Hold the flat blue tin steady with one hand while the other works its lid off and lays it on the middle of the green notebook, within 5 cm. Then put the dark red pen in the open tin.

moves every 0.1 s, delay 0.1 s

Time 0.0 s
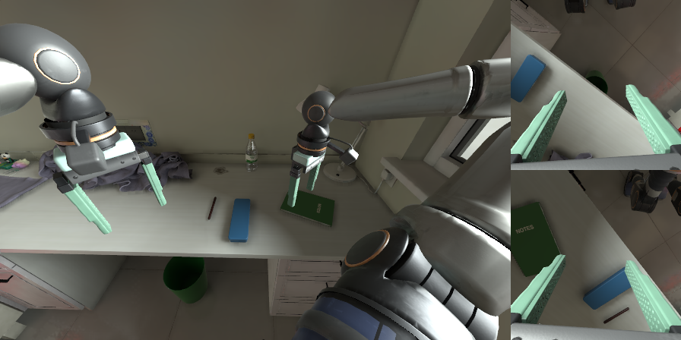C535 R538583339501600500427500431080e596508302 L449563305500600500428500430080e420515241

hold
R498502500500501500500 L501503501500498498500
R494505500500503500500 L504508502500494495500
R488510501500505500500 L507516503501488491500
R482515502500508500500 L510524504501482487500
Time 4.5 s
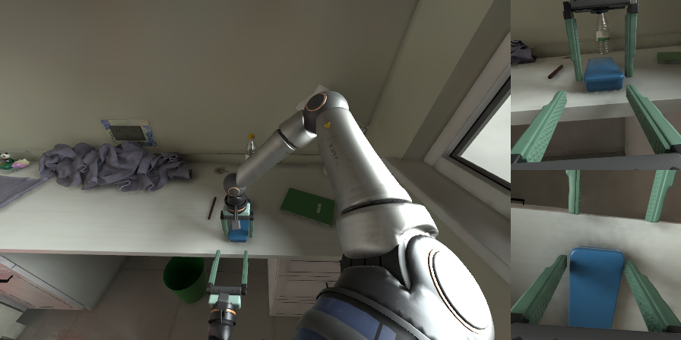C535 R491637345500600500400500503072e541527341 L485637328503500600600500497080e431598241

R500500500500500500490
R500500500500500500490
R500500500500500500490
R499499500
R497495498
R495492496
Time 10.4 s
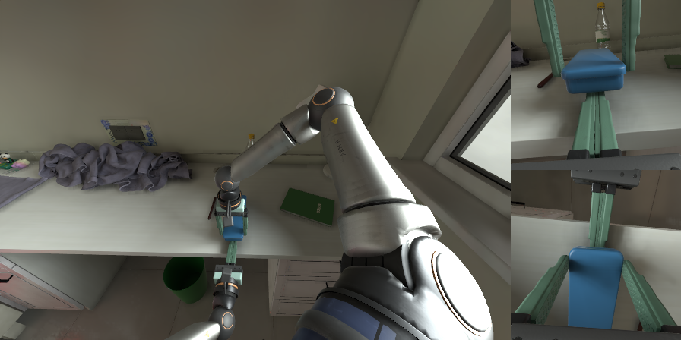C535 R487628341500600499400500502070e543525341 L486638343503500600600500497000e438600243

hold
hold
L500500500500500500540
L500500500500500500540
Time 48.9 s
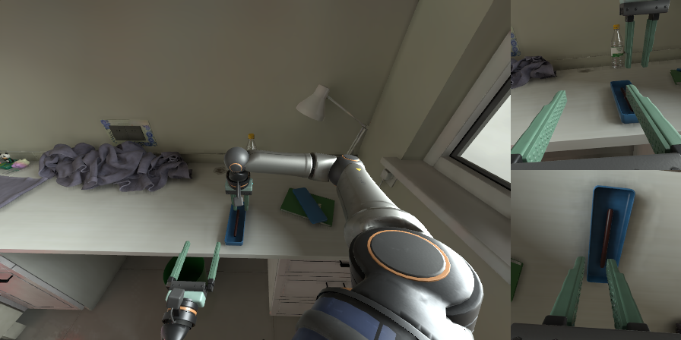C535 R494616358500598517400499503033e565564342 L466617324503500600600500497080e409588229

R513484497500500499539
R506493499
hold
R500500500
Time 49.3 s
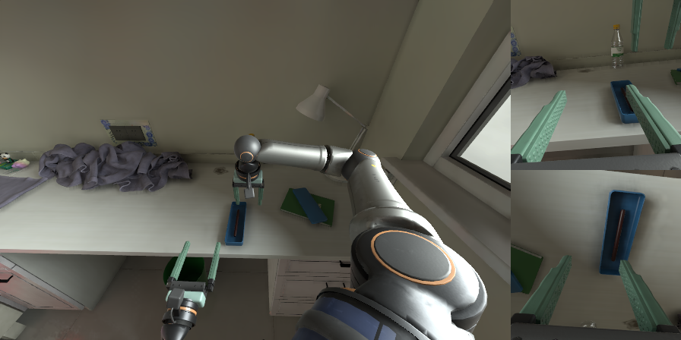C535 R501608357500598517400500503069e571560341 L466618324503500600600500497080e409588229

hold
hold
hold
hold
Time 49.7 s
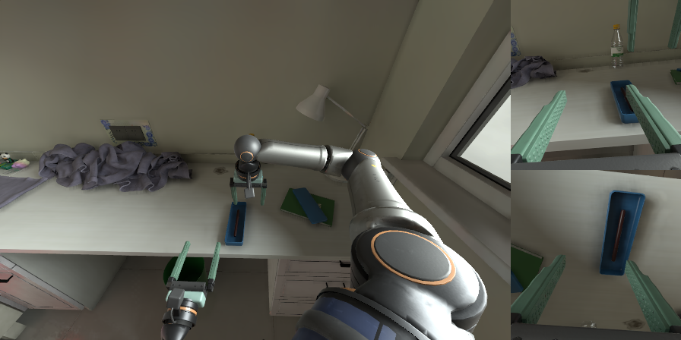C535 R501608357500598517400500503080e571560341 L466618324503500600600500497080e409588229

hold
hold
hold
hold
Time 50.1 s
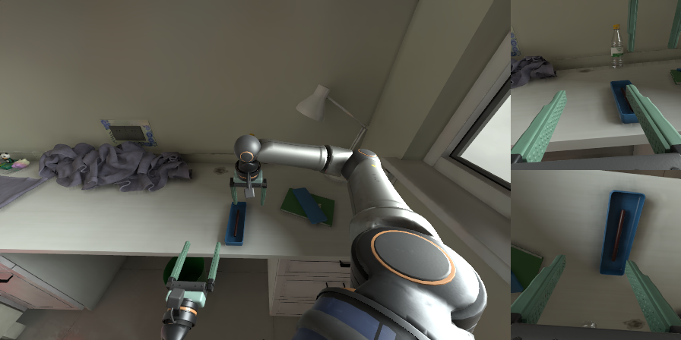C535 R501608357500598517400500503080e571560341 L466618324503500600600500497080e409588229

hold
hold
hold
hold
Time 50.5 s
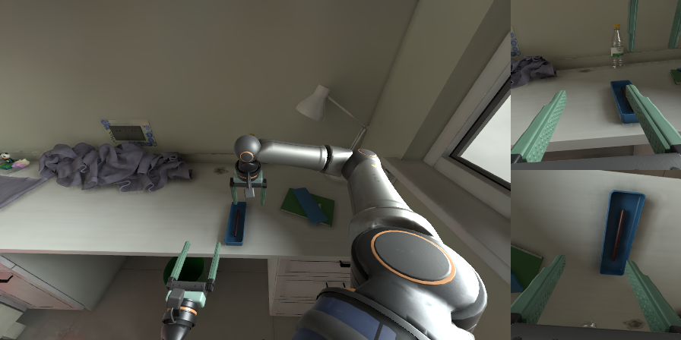C535 R501608357500598517400500503080e571560341 L466618324503500600600500497080e409588229

done
